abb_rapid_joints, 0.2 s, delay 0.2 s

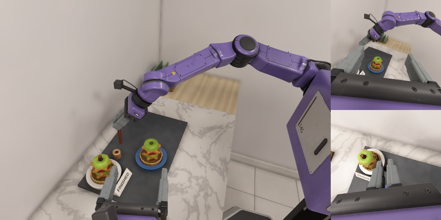R joints 106 3 62 57 83 50 22, 720 38 200, 58 25 -78, 39 -92 0, 11. L joints 144 61 15 89 53 -84 97, 539 285 331, 21 -98 -7, -98 -21 6, 94. Torso joints 740. Camera 438 504 709, 18 -75 -64, -96 -27 5
T_ROB_R: MoveAbsJ [105.5,3.0,62.5,56.5,83.3,50.2,21.6], vmax, fine, tool0;
T_ROB_R: g_MoveTo 11.3;
T_ROB_L: MoveAbsJ [144.2,61.5,15.5,88.8,52.7,-84.5,96.5], vmax, fine, tool0;
T_ROB_L: g_MoveTo 94.0;
Set_torso [740.3];

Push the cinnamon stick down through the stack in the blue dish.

T_ROB_R: MoveAbsJ [120.5,15.9,58.1,90.1,74.5,49.9,43.4], vmax, fine, tool0;
T_ROB_R: g_MoveTo 9.1;
T_ROB_L: MoveAbsJ [143.9,61.4,15.6,88.7,52.7,-84.5,96.4], vmax, fine, tool0;
Set_torso [741.4];
